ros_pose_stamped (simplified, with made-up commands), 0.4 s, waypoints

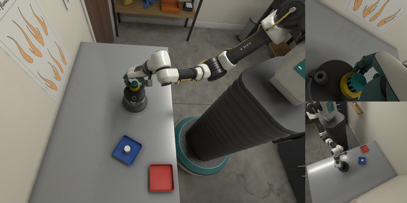R 523 -368 967, 0 1 -100, 75 -66 0, 55, tips 15 12 124, 24 82 125, 6 82 125, -10 40 66, -21 39 60. Base. Camera 681 40 1605, -27 -40 -88, -90 43 9
pose: {position: {x: 0.5229, y: -0.3682, z: 0.9667}, orientation: {x: -0.910, y: -0.414, z: -0.004, w: 0.003}}
gripper: {position: 0.0550}
thumb: {thumb_x: 0.0145, thumb_y: 0.0118, thumb_z: 0.1242}
index: {index_x: 0.0237, index_y: 0.0817, index_z: 0.1253}
middle: {middle_x: 0.0060, middle_y: 0.0819, middle_z: 0.1253}
ring: {ring_x: -0.0098, ring_y: 0.0402, ring_z: 0.0663}
little: {little_x: -0.0209, little_y: 0.0391, little_z: 0.0598}
base: {forward: 0.0000, left: 0.0000, turn_left: 0.000}

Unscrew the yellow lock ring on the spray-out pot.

pose: {position: {x: 0.5236, y: -0.3681, z: 0.9659}, orientation: {x: -1.000, y: 0.027, z: 0.002, w: 0.001}}
gripper: {position: 0.0535}
thumb: {thumb_x: 0.0146, thumb_y: 0.0142, thumb_z: 0.1242}
index: {index_x: 0.0236, index_y: 0.0791, index_z: 0.1253}
middle: {middle_x: 0.0060, middle_y: 0.0793, middle_z: 0.1253}
ring: {ring_x: -0.0100, ring_y: 0.0398, ring_z: 0.0661}
little: {little_x: -0.0210, little_y: 0.0388, little_z: 0.0596}
